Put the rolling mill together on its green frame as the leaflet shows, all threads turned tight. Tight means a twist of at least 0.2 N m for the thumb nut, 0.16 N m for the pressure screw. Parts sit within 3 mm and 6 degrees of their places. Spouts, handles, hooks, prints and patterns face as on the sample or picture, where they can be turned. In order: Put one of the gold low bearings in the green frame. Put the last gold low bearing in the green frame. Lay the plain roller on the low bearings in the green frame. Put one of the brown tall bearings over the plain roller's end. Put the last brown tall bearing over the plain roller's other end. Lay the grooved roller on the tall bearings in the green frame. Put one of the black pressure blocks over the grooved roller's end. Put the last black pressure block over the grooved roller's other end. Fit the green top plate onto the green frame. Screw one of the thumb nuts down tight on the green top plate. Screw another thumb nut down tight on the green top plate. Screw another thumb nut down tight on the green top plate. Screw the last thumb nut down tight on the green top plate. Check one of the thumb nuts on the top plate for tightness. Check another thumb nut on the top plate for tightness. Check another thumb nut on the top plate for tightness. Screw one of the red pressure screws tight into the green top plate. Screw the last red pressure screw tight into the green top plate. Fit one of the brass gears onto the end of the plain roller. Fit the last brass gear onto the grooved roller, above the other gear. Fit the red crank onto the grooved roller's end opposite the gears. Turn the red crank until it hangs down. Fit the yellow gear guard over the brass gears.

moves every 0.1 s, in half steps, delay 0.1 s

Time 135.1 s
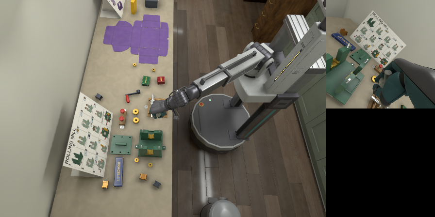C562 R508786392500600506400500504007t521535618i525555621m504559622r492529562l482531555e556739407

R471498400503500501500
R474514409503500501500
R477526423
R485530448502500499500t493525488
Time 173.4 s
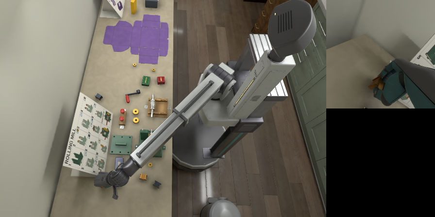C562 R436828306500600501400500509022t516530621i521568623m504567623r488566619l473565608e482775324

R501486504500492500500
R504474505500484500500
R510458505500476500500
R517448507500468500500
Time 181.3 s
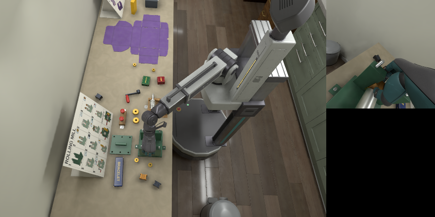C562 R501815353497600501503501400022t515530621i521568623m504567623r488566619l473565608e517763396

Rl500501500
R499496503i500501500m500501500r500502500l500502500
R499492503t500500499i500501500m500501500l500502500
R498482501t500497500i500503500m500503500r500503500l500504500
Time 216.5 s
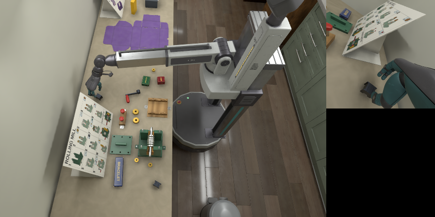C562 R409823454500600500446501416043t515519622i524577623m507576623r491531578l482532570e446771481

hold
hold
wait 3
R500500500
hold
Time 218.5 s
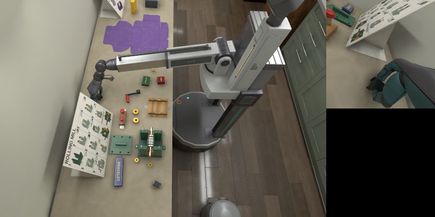C562 R409834454500600501447501416030t515526621i523571622m506571622r491531578l482532569e446780481

Ri501504501m500499501r500501501
Rt500503500i500499500m500498500r499500500l500501502
Rt501515496i499493499m500493498r500499496l501499497
Rt502523493i499488498m500490497
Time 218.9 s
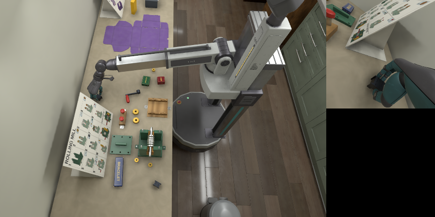C562 R409834454500600501447501415027t515528621i524571623m506569623r491531578l482532570e446780481

Rt502518493m500490496r500499496l502499496
R501498502t502518494i499490498m499489496r500499496l502500496
R501492502i499490498r500499496l502500496
R500482500r500499496l501499496
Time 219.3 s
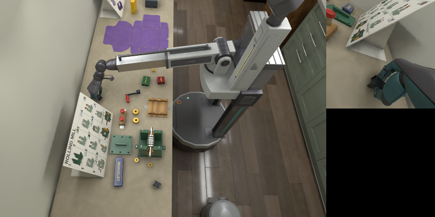C562 R409833454500600501447501415022t515531621i523568623m506568622r492530573l483531564e446780481

R500474500t502518493r500499496l500499496
R501474502
R499480503r500499496l500500498
Rr500499496l500501498
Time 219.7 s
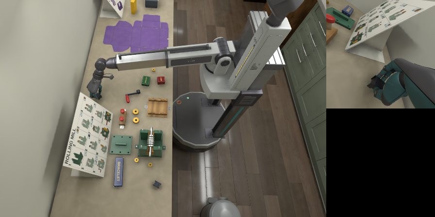C562 R409829454500600501447501415022t515531621i523568623m506568622r492529569l483530559e446777481

hold
hold
R506484498500498500500t501518493r500501497
R512466492500496500500
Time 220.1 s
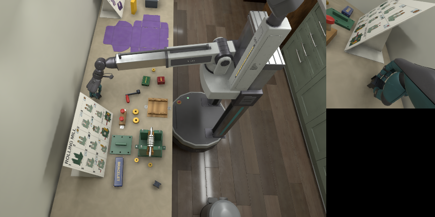C562 R409828454500600501447501415022t515531621i523568623m506568622r492528566l483531557e446776481

R523444482500494500500
R535426472500490500500
R552422460499488498500
R562424450499488498500
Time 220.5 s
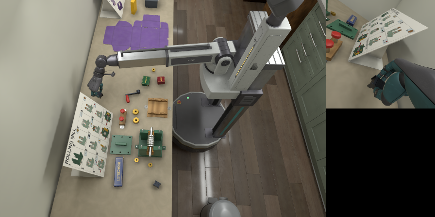C562 R415816449500600501452501413022t515531621i523568623m506568622r492529565l483531557e449767478

R567434447500488500500
R572440443500488500500
R575446440499488498500
R577452439499486498500
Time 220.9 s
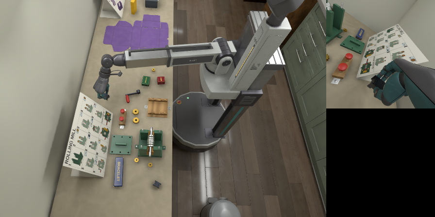C562 R430802436500600501459501409022t515531621i523568623m506568622r492529565l483531557e461754468

R578456436500486500500
R580462436499488498500
R580464436497488499500
R582468435497488499500
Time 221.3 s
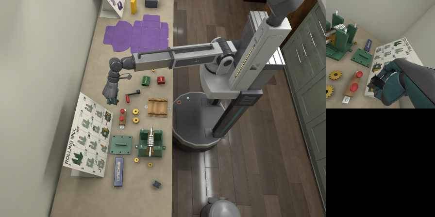C562 R447794422500600501468501405022t515531621i523568623m506568622r492529565l483531557e474746457

R582472435499488498500
R581476433499488498500
R581480433500488500500
R583482433500488500500
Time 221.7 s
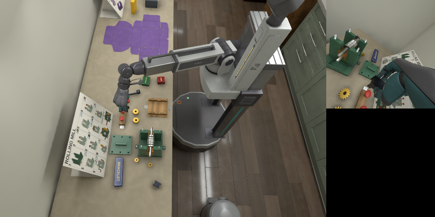C562 R464788407500600501476501403022t515531621i523568623m506568622r492529565l483531557e488742446

R585484432497486499500
R585488432497486499500
R583494433499488498500
R581498433499488498500
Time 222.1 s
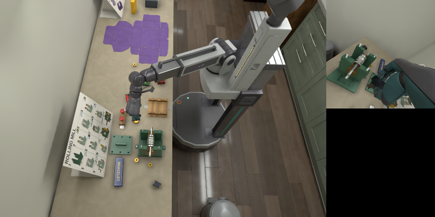C562 R482786392500600501486501401022t515531621i523568623m506568622r492529565l483531557e502739434

R576506437499488498500
R570514443497490499500
R550518460497492499500
R530518477500494500500
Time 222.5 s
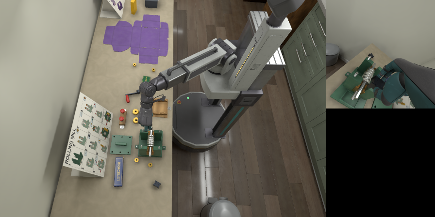C562 R498788379500600501494501400022t515531621i523568623m506568622r492529565l483531557e515741423

R511510490
hold
R497498503
hold
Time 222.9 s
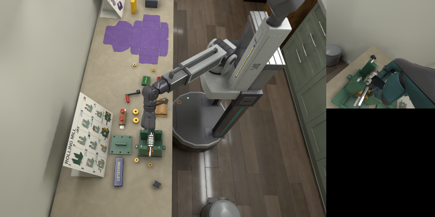C562 R501790377500600502495502400022t515531621i523568623m506568622r492529565l483531557e518743420

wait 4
R497498503
hold
hold
hold
R497504505497498499500
R498510507
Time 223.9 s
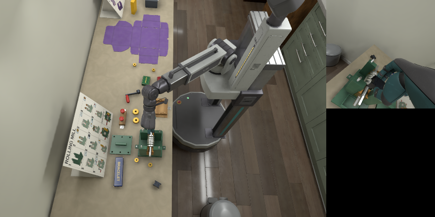C562 R501790377500600501495501400022t515531621i523568623m506568622r492529565l483531557e517743420

R496512508497496497500
R498512507
R497512505
R499512504
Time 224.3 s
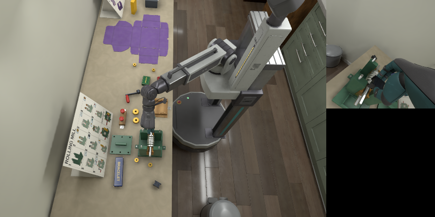C562 R500793378501600500498500400022t515531621i523568623m506568622r492529565l483531557e516746421

R499514503
R499516503
R499522503
R499528503
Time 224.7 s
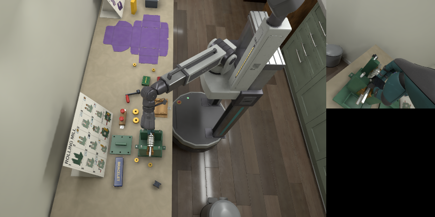C562 R500796378501600500498500400022t515531621i523568623m506568622r492529565l483531557e516749422

R498530501
R499528503
R499520503
R499510503
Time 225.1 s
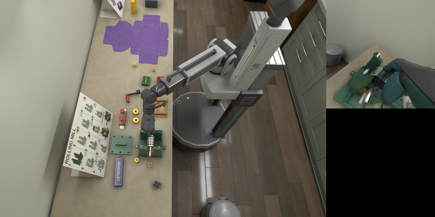C562 R501803378502600500498500400022t515531621i523568623m506568622r492529565l483531557e516754422

hold
R499500503
hold
hold
Rt501514495i499492499m500492498
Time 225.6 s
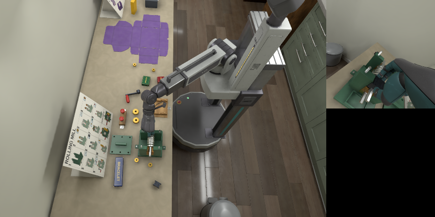C562 R501804378501600500498500400022t515531621i523568623m506568622r492529565l483531557e516755422

R497496503t500505499i500497500m500497500
Rt500499500i500501500m500501500r500500501
R498496501r500500501
R499490503r500500499
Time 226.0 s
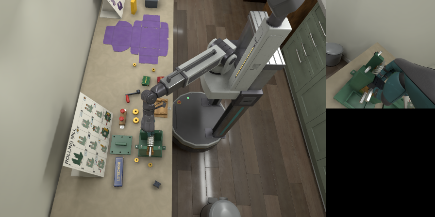C562 R500804378501600500498500400025t515530621i524570623m506570623r492529565l483531557e516755422

R499482503t500499500i500501500m500501500r500500499
R498462501t500497500i500503500m500503500
R499444496t500496500i500502500m500501500r500500503l499501504
R502434480500504500500t500493501i500505500m500504500r500499505l500500508
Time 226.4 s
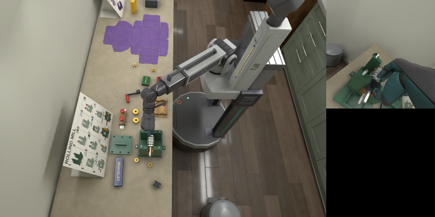C562 R500798378501600500498500400029t515528621i524572623m506571623r492529565l483531557e516752422

R505434458500508500500t500492501i500506500m500505500r499502508l500499508
R509452432500512500500i500504500r499502507l500501507
R511474410500516500500t500496500r499501504
R512494397500518500500r500501503l500502504
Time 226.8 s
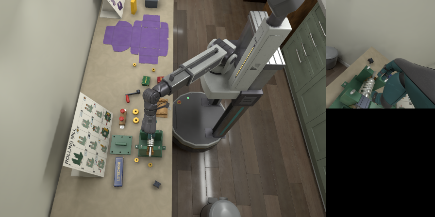C562 R502787367501600500491500400042t515520622i524577623m506576623r492530574l482531566e518741414

R514508394500516500500r500501503
R516518394498516501500
R514522394498518501500
R514528396498518501500l500500501
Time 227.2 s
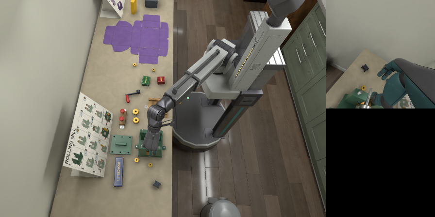C562 R505789344501600500479501402043t515519622i524577623m506576623r492531578l482533569e522741393

R513538399498516501500
R512548403498516501500l500500501
R510558408498518501500
R510572421500518500500
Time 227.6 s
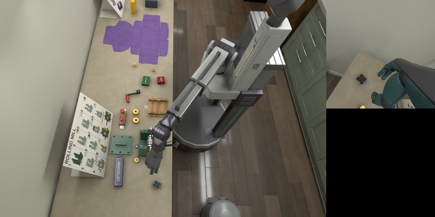C562 R508797322501600500467501406043t515519622i524577623m506576623r492531578l482533570e527747373

R510582434501516502500
R505588452499516503500
R502590468498516501500
R501572483500512500500
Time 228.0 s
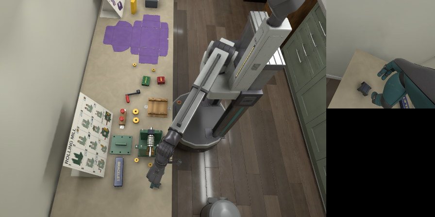C562 R510814309500600501455501411043t515519622i524577623m506576623r492531578l482532570e531761358

R500548494500506500500
R498522501
R499508503500502500500
hold
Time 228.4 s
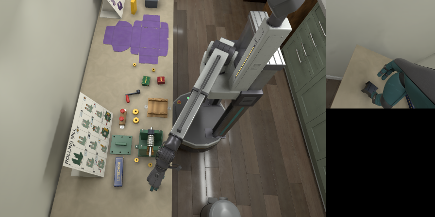C562 R510823307500600500452501413043t515519622i524577623m506576623r492531578l482532570e533771355

hold
hold
R497506503
R497514503
R497524503
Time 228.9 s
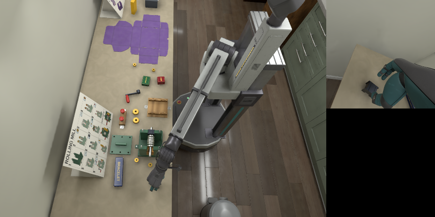C562 R510824307500600501451501413043t515519622i524577623m506576623r492531578l482532570e533772355

R499532503499502503500t500502500i500498500m500499500
R499534503t500504500i500495500m500496500
R498532501t501506499i500497500m500498500r500500499
R496520501t500501500i500500501
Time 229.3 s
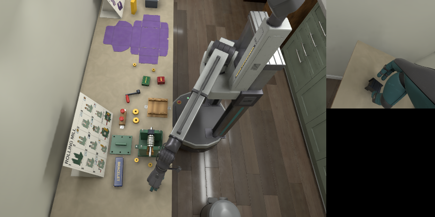C562 R510831307499600500450500413038t515521622i524574623m506574623r492531578l482532570e533777355

R497510503i500501500
R499504503t500508498i500495499m500495499r500500498l501500499
Rt500501500i500498499m500498500r499500500l500500501
Ri500497500r500500501
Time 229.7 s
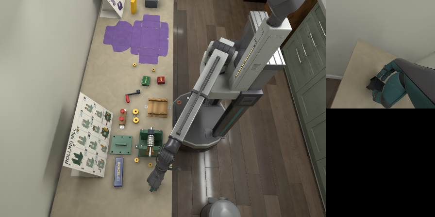C562 R510834307499600500450500413031t515526621i524571623m506572622r492531577l482532569e533780355

Rt500497501i500498501m500498501r500500501
Ri500497500m500496500
Ri500495500m500495500
Rt500499500i500493499m500495500
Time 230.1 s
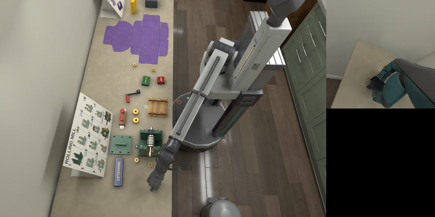C562 R510834307499600500450500413030t515523622i524568623m506569623r491531579l481532570e533780355

Rm500495500
Ri500499500m500495500
Ri500502500m500495500
Rt500502500i500501500m500499500r500500499
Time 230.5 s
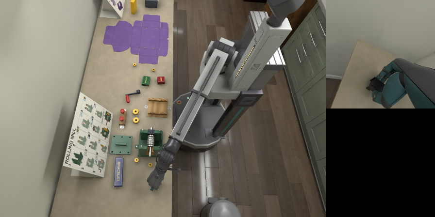C562 R510834307499600500450500413026t515522622i524564623m506563623r491531579l481532570e533780355

Rt501511498i499496499m500496498r500500497l501500499
Rt502519495i499491498m500493496r500499496l502499496
Rt502523493i499490498m500489495r500499496
Rr500499496l502499496
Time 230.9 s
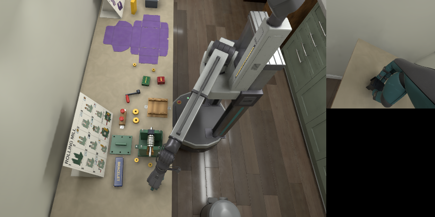C562 R510834307499600500450500413023t515525622i524563622m506563623r491531576l482532568e533780355

R499490503i498489498m499488495r500499496l502499496
R499482503r500499496l501499496
R498474501t501522493r500499496l501499496
R498472501r500499496l501500497
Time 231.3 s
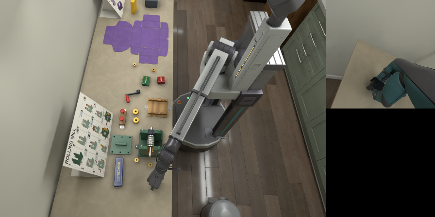C562 R510832307499600500450500413022t515525622i523562623m506562622r492529572l484530563e533779355

R499480503t502523492r500499496l501500497
Rr500499496
R496496501
Rr500500496l500501499
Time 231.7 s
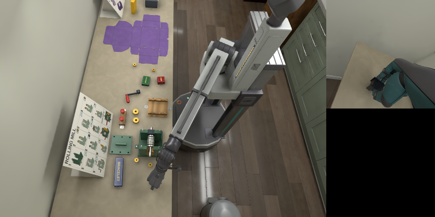C562 R510829307499600500450500413022t515525622i523562623m505562622r492528568l484530559e533776355

hold
R499498503
R499490503500498500500
R499476503500496500500m500489496r500500497l500500499
R496454508500492500500
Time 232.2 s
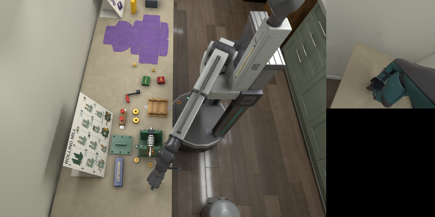C562 R510828307499600500451500413022t515525622i523562623m505562622r492528566l483531557e533775355

R494428515499486498500
R492412526499482498500
R489408537500480500500
R487412551500480500500
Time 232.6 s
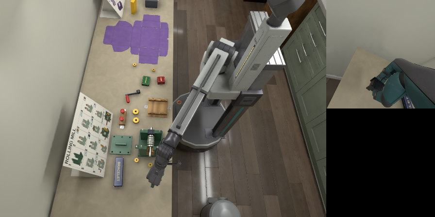C562 R509815310500600500459500409022t515525622i523562623m506562623r492528564l483531556e530764359

R483420563500480500500
R480432574502480499500
R476440581502480499500
R476448588499480498500
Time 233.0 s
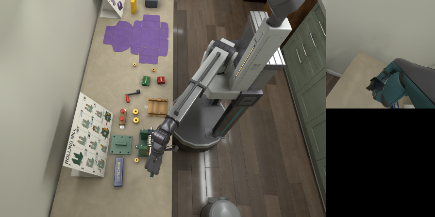C562 R507798322499600500473500404022t515525622i523562623m506562623r492528564l483531556e525749371

R476456592499480498500
R476468592502480499500
R476482586502482499500
R479498572500484500500
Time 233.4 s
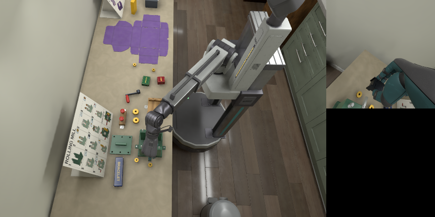C562 R502789341499600500487500401022t515525622i523562623m506562623r492528564l483531556e519742388

R485508549500488500500
R492510526
R495506510502498499500
hold
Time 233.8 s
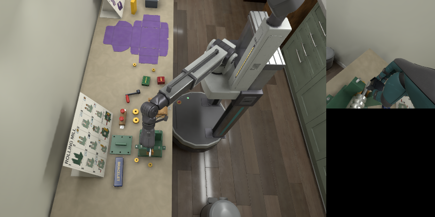C562 R500790352499600500496500400022t515525622i523562623m506562623r492528564l483531556e515743397

R499498503
hold
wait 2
R498510501499500496500
R498522501498498492500
